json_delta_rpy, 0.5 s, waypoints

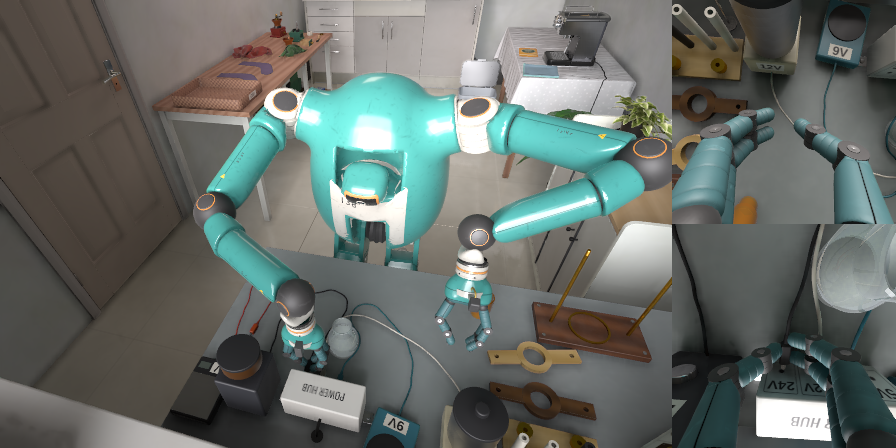R 480 -68 44, -1 -1 -100, -14 99 -1, 5, tips 0 -10 144, 12 12 146, -12 12 147. L 401 253 128, 43 2 -90, 2 -100 -1, 21, tips 0 20 146, 12 -18 147, -12 -18 147. Base. Camera 881 147 828, -73 -23 -65, -26 96 -5

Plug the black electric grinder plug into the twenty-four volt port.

{"right": {"position": {"x": 15.4, "y": -0.8, "z": 0.1}, "rotation": {"roll": 0.0, "pitch": 0.4, "yaw": -0.5}, "grip": 0.00, "thumb": {"thumb_x": 0.0, "thumb_y": 27.5, "thumb_z": -17.1}, "index": {"index_x": 0.0, "index_y": -20.5, "index_z": -9.4}, "middle": {"middle_x": 0.0, "middle_y": -23.9, "middle_z": -11.8}}, "left": {"position": {"x": 0.0, "y": -0.1, "z": -0.1}, "grip": 0.16, "thumb": {"thumb_x": 0.0, "thumb_y": -0.2, "thumb_z": -0.1}, "index": {"index_x": 0.0, "index_y": -1.1, "index_z": 0.3}, "middle": {"middle_x": 0.0, "middle_y": 0.4, "middle_z": -0.1}}, "base": {"forward": -0.1, "left": 0.0, "turn_left": 0.0}}
